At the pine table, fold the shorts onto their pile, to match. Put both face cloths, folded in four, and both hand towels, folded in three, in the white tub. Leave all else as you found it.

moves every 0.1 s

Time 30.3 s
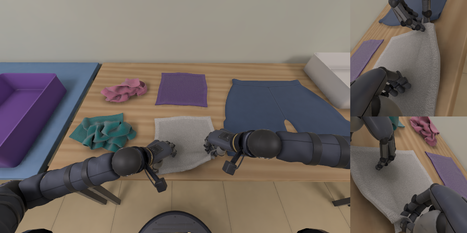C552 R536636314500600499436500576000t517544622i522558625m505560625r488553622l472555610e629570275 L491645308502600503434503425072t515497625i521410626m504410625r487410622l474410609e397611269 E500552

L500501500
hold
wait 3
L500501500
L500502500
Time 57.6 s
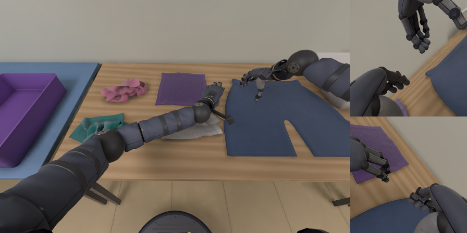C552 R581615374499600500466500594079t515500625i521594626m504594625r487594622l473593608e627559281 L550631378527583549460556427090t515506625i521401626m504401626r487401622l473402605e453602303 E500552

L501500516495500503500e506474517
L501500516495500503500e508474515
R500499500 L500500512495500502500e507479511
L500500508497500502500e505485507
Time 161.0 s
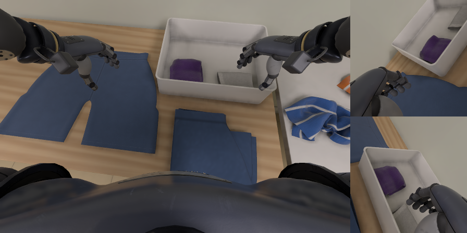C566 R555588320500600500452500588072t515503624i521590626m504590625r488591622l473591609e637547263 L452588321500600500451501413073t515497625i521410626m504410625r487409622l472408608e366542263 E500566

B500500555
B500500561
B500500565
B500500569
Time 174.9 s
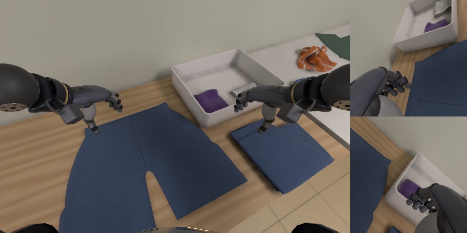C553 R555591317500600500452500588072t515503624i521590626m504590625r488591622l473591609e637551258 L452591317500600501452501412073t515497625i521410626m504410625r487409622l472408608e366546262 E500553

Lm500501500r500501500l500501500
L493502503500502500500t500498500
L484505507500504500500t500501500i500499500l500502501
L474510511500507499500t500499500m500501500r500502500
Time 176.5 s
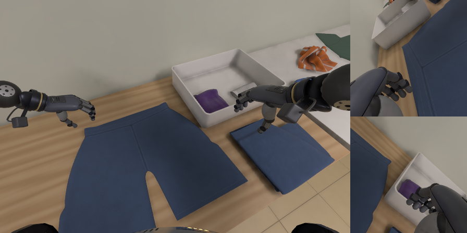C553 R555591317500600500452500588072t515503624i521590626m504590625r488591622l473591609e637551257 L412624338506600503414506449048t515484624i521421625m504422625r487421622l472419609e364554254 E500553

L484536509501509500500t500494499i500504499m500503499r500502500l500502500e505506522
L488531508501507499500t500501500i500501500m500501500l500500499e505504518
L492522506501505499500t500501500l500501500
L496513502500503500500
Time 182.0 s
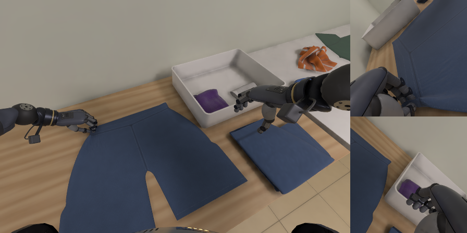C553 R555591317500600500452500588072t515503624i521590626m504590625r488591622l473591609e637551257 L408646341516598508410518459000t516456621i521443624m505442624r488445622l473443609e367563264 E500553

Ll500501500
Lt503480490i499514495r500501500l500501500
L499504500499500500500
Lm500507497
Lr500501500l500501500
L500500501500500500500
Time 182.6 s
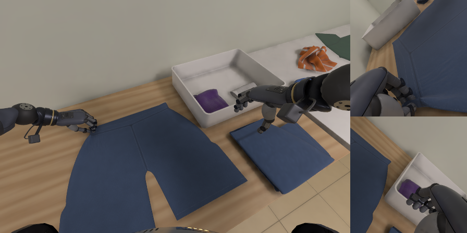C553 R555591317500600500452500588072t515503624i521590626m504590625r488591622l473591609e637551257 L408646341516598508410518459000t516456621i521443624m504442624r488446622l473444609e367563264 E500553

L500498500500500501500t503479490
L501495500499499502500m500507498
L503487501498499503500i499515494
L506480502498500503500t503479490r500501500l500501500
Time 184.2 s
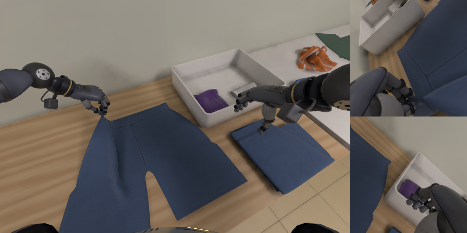C553 R555591317500600500452500588072t515503624i521590626m504590625r488591622l473591609e637551257 L427622349495600498409495458000t516454622i522442626m504445624r488449622l472447609e372552275 E500553

L521494509497500506500
L521494510498500506500
L522496510498500505500t503477488m501507497
L523496510498500505500e517490523
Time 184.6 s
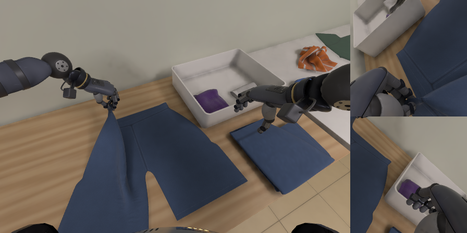C553 R555591317500600500452500588072t515503624i521590626m504590625r488591622l473591609e637551257 L435620352488599494410486459000t516454622i520442626m504446624r488450622l472448609e377550284 E500553

L524497511498500506500
L525498511498500506500
L521499509498500505500
L515499507498499503500
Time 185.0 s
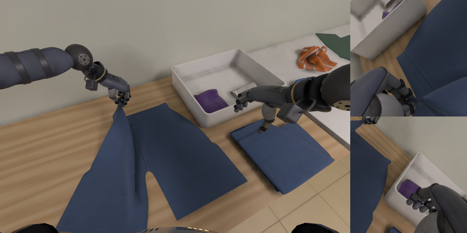C553 R555591317500600500452500588072t515503624i521590626m504590625r488591622l473591609e637551257 L445619356479597491412477459000t516454622i520442626m504446624r488450622l472448609e386546294 E500553

L508499504
L503500501500500501500
hold
hold
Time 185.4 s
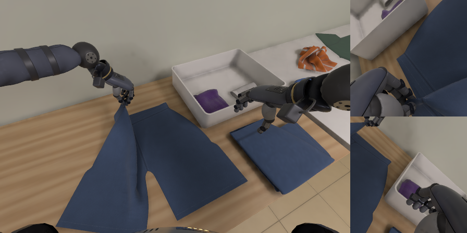C553 R555591317500600500452500588072t515503624i521590626m504590625r488591622l473591609e638551257 L448619358477597490412475459000t516454622i520442626m504446624r488450622l472448609e389546297 E500553

hold
hold
L504500502499500501500
L510501505499500502500
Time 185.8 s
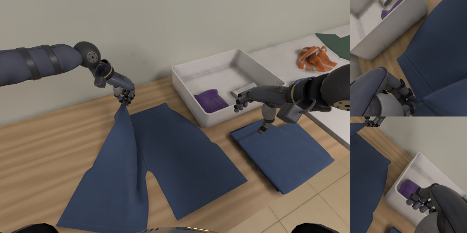C553 R555591317500600500452500588072t515503624i521590626m504590625r488591622l473591609e638551257 L450619358476596489413473459000t516454622i520442626m504446624r488450622l472448609e389546298 E500553

L516503508498500503500
L519505510498500504500
L520506510498500505500
L519507510498501505500e526499518
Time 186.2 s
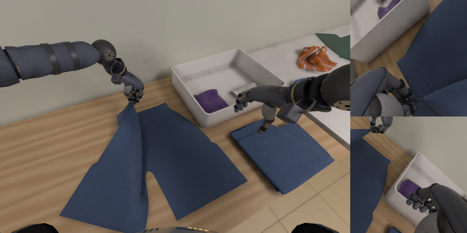C553 R555591317500600500452500588072t515503624i521590626m504590625r488591622l473591609e637551257 L457621362470594486414467460000t516454622i520442626m504446624r488450622l472448609e398546304 E500553

L518507509498501505500e526498516
L518507509498500505500
L518508509498500505500
L517509509498500504500
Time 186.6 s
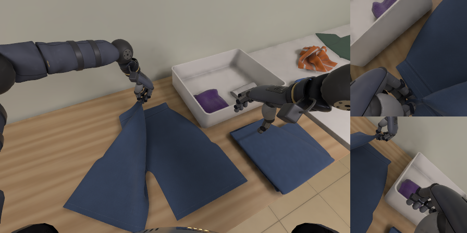C553 R555591317500600500452500588072t515503624i521590626m504590625r488591622l473591609e637551257 L465625366463591483417459462000t516454622i520442626m504446624r488450622l472448609e409547311 E500553

L516510508499500504500
L516510508499500505500
L516511508498500505500
L516513507498500504500
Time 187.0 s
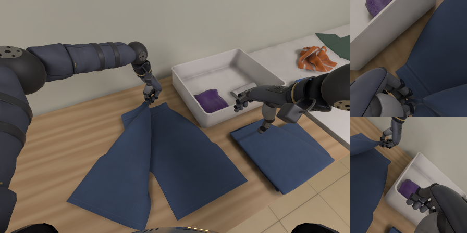C553 R555591317500600500452500588072t515503624i521590626m504590625r488591622l473591609e637551257 L471629370457588480420453463000t516454622i520442626m504446624r488450622l472448609e421550316 E500553

L515514507498500504500
L514515507498500505500
L514516507499501505500
L513516507499501504500
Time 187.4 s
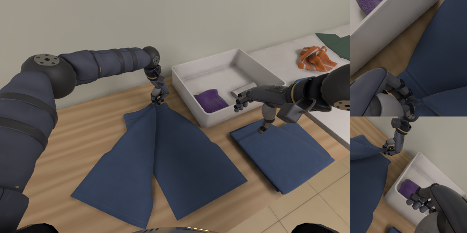C553 R555591317500600500452500588072t515503624i521590626m504590625r488591622l473591609e637551257 L477636372451584478423446465000t516454622i520442626m504446624r488450622l472448609e434556319 E500553

L510513506499500503500
L507509503499500502500
L503504501
L501501500
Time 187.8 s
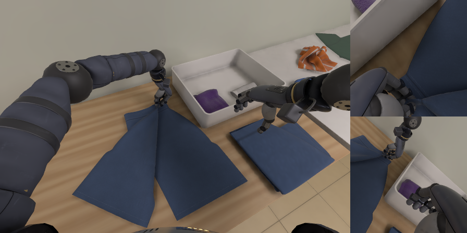C553 R555591317500600500452500588072t515503624i521590626m504590625r488591622l473591609e637551257 L480639374449583477425444466000t516454622i520442626m504446624r488450622l472448609e441560319 E500553

hold
hold
hold
hold
L502500502
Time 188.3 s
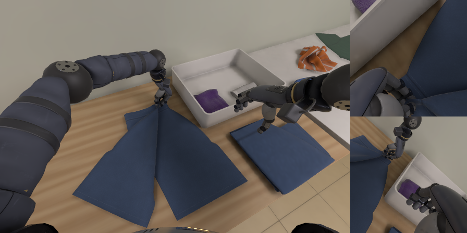C553 R555591317500600500452500588072t515503624i521590626m504590625r488591622l473591609e637551257 L480639374449583477424444466000t516454622i520442626m504446624r488450622l472448609e441560319 E500553

L504501503
L508502504500499501500
L509502505
L510501505
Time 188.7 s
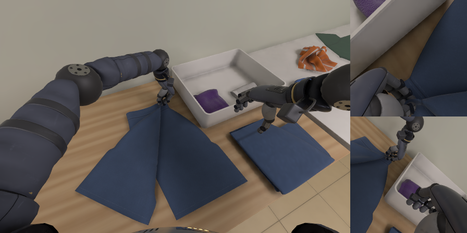C553 R555591317500600500452500588072t515503624i521590626m504590625r488591622l473591609e637551257 L483640375449583476425444465000t516454622i520442626m504446624r488450622l472448609e446562319 E500553

L509501505
L507501504
L505501503
hold
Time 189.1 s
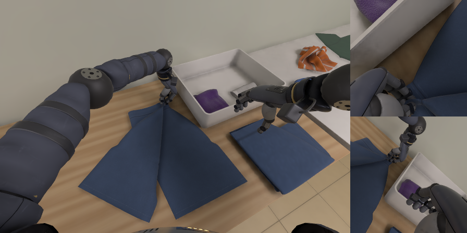C553 R555591317500600500452500588072t515503624i521590626m504590625r488591622l473591609e637551257 L486640377449582476425443465000t516454622i520442626m504446624r488450622l472448609e452564318 E500553

hold
L500500500
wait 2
Lt502484493i500515494m500505498r500498500l500498500
L501499500500500499500t500500499i500506498m500499500r500494500l500495500
L501499501t499511502i500499499m500495501r500490500l500492500
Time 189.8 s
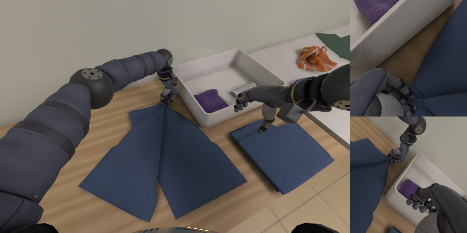C553 R555591317500600500452500588072t515503624i521590626m504590625r488591622l473591609e637551257 L486640377449583476425444465000t516456622i521442626m504445625r488446622l472445609e453564318 E500553

L501499501501500498500t499512502r500493500l499493500
L502500500501500498500t499514502i500495499m500492500r500493500l500492500
L501499500501500498500t500507501i500496500m500496500
L502500500t500506500i500494500m500495500r500494500l501493500
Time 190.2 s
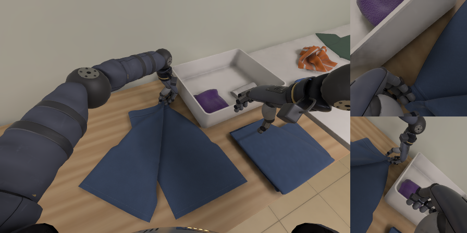C553 R555591317500600500452500588072t515503624i521590626m504590625r488591622l473591609e637551257 L487640377452585477423447464017t515470625i521438625m504437625r488438622l472436609e451564318 E500553

L501499501501500499500m500497500
L501500500500500499500t500502500
hold
hold
hold
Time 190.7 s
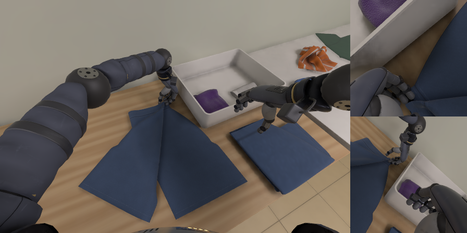C553 R555591317500600500452500588072t515503624i521590626m504590625r488591622l473591609e637551257 L487640378452585477423447464023t515472624i521435625m504435625r488434622l473432609e451564318 E500553

L504495502502500497500t500502500i500498500m500498500r500498500l500498500
L508489504504500493500t500504500i500496500m500496500r500496500l500496500
L507484505506499489500t500505500i500495500m500495500r500495500l500495500
L504480503507497488500
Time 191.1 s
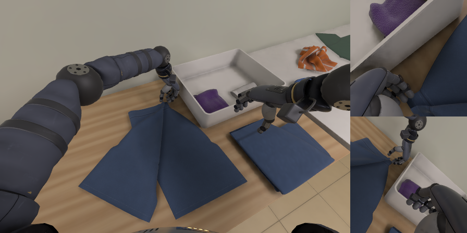C553 R555591317500600500452500588072t515503624i521590626m504590625r488591622l473591609e637551257 L490637379460590482419457462030t515475624i521431625m504431625r488430622l473428609e445561319 E500553

L498477500508493489500t500503500i500497500m500497500r500497500l500497500
L494475497508489490500t500503500i500497500m500497500r500497500l500497500
L491476495507488491500
L490479493507488491500t500503500i500498500m500497500r500497500l500498500
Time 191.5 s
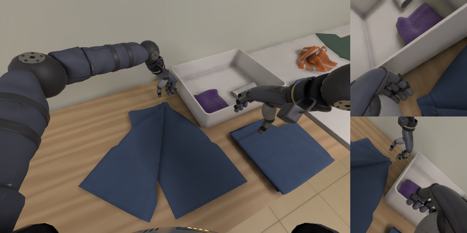C553 R555591317500600500452500588072t515503624i521590626m504590625r488591622l473591609e637551257 L489626379476597489420474446037t515479624i521427625m504427625r487427622l473424609e427553317 E500553

L489487493507488492500
L487493493506487493500i500498500l500498500
L484498492503485495500l500499500e477488491
L481499491502484497500t501501500l500499500e480486491
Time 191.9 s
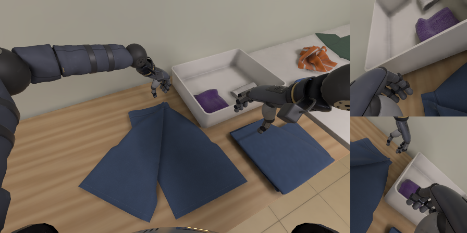C553 R555591317500600500452500588072t515503624i521590626m504590625r488591622l473591609e638551257 L484623376488599494430487429041t514481624i521425625m504425625r487425622l473423609e414548313 E500553

L478500489501483498500e480487490
L475500488501483497500t500501500m500499500r500499500l500499500
L472501487502484497500t500501500
L468502485501484498500t500501500i500499500m500499500
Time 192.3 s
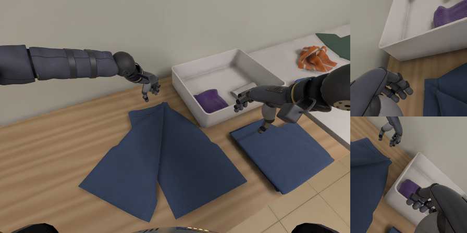C553 R555591317500600500452500588072t515503624i521590626m504590625r488591622l473591609e637551257 L473623371494600494449492414043t515482624i521425625m504424625r487424622l473422609e403544308 E500553

L466502484501483498500
L465502484501484498500
L471502487501487498500e477500482
L479502490501491499500
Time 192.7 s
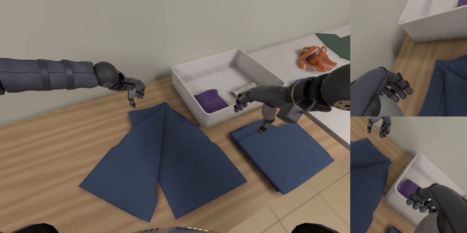C553 R555591317500600500452500588072t515503624i521590626m504590625r488591622l473591609e638551257 L459624364498600495470495405044t515482624i521424625m504424625r487424622l473422609e392544300 E500553

L490501495
L497500499499499500500
hold
L500500500500500500500
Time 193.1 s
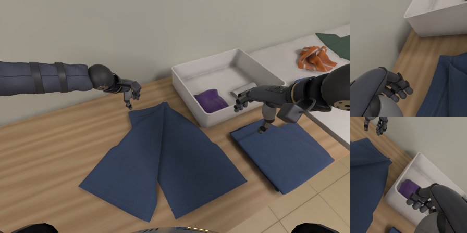C553 R555591317500600500452500588072t515503624i521590626m504590625r488591622l473591609e637551257 L457624363499600495474495404044t515482624i521424625m504424625r487424622l473422609e390544298 E500553

hold
hold
L496497496500503500500
L491493491500507500500t500501500r500499500l500499500
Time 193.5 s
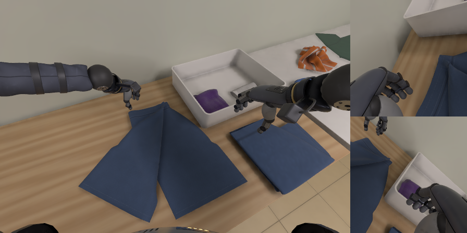C553 R555591317500600500452500588072t515503624i521590626m504590625r488591622l473591609e637551257 L456624362499600495472495404044t515482624i521424625m504424625r487424622l473422609e389544297 E500553

L485489486501510499500
L482487483501512499500
L480486482501513499500
L481486482501513499500
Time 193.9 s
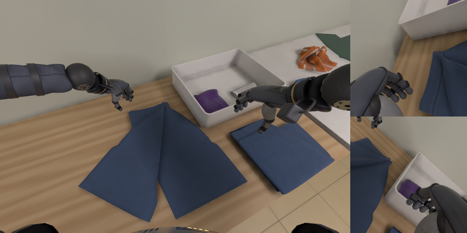C553 R555591317500600500452500588072t515503624i521590626m504590625r488591622l473591609e638551257 L449618356499600497456497410045t515483624i521424625m504424625r487423622l473421609e380542287 E500553

L481486482501513499500
L480486481501513500500m500499500
L480486482501513500500
L481487483500513500500
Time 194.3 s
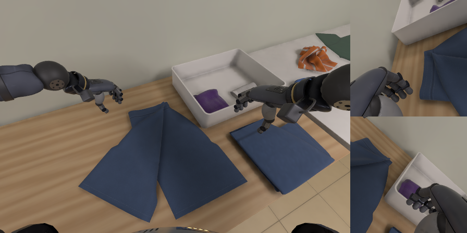C553 R555591317500600500452500588072t515503624i521590626m504590625r488591622l473591609e637551257 L441613349499600499442499419045t515483624i521424625m504424625r487423622l473421609e372542274 E500553

L485490486500511500500
L490493490500508500500
L495497495
L499499499500501500500
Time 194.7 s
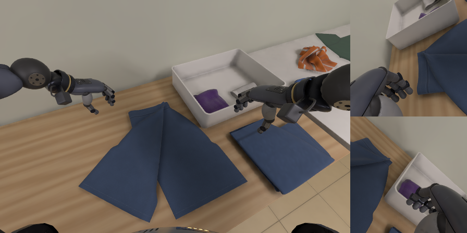C553 R555591317500600500452500588072t515503624i521590626m504590625r488591622l473591609e638551257 L436609344500600500431500428045t515483624i521424625m504423625r487423622l473421609e369544267 E500553

hold
hold
hold
hold
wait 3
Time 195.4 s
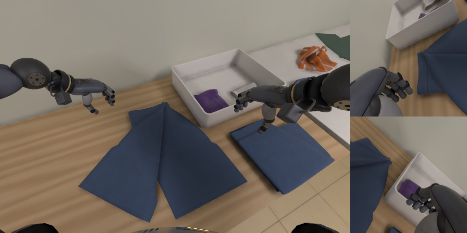C553 R555591317500600500452500588072t515503624i521590626m504590625r488591622l473591609e637551257 L436609344500600500431500428045t515483624i521424625m504423625r487423622l473421609e369544267 E500553

B496500496
B485500486
B470501472
L502498496 B456502459
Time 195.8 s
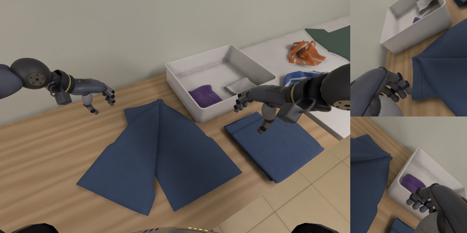C553 R555592317501600499452501588072t515503624i521590626m504590625r488591622l473591609e638551255 L436610343500600499431500428045t515483624i521424625m504423625r487423622l473421609e369544265 E500553

B447502451
R502498496 B443503448
R500500499 B445503449
B452502456
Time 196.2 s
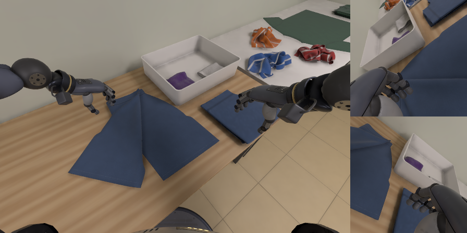C553 R555591317500600500452500588072t515503624i521590626m504590625r488591622l473591609e637551262 L436609344500600500431500428045t515483624i521424625m504423625r487423622l473421609e368544269 E500553

B464501469
B478501481
R498501504
L498502503
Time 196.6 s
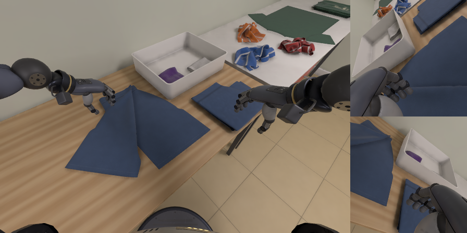C553 R555591317500600501452500588072t515503624i521590626m504590625r488591622l473591609e637551257 L436609344500600500431500428045t515483624i521424625m504423625r487423622l473421609e369544268 E500553

hold
hold
L501498498
hold
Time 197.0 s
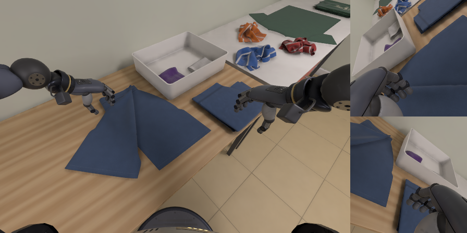C553 R555591317500600500452500588072t515503624i521590626m504590625r488591622l473591609e637551258 L436609344500600500431500428045t515483624i521424625m504423625r487423622l473421609e368544268 E500553

hold
hold
hold
hold
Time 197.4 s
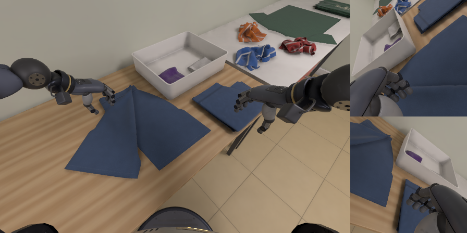C553 R555591317500600500452500588072t515503624i521590626m504590625r488591622l473591609e638551257 L436609344500600500431500428045t515483624i521424625m504423625r487423622l473421609e369544267 E500553

R506499498 L495500494500504500500
R513499499500501500500 L489500488500508500500
R519499498500502500500 L482501482500512499500
R523498497500503500500 L479503478500514499500
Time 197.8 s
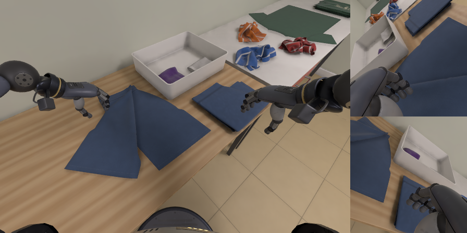C553 R561591316500600500454500589072t515503624i521590626m504590625r488591622l473591609e639551251 L430609338501600500422501438045t515483624i521424625m504423625r487423622l473421609e366546262 E500553

R525498497500503500500 L478505477501515499500
R525499497500503500500 L479506477500516499500
R524499497500503500500 L479508478500517499500
R523499497500503500500 L480509480500517499500
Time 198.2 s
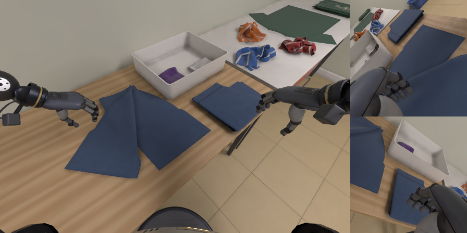C553 R572590315500600500458500591072t515503624i521590626m504590625r488591622l473591609e640552239 L421612328502600501409503458045t515483624i521424625m504423625r487423622l473421609e364550251 E500553

R522498498500503500500 L481510480500516499500
R522498498500503500500 L481511480500516499500
R522499497500503500500 L482513480500516500500
R521499497500502500500 L483514481500516500500
